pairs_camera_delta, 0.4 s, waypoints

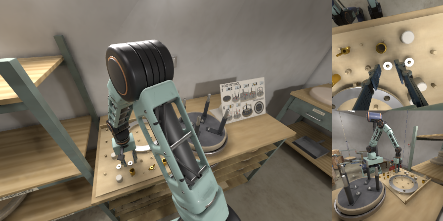R -196 274 692, 0 79 62, -92 24 -31, 42. Base. Camera 680, 0 -79 -61

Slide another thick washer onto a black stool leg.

position x=+0 y=+1 z=+0 rotation rx=+0.1 ry=+0.0 rz=+0.0 grip=-40 | base forward=+0 left=+0 turn_left=+0.0
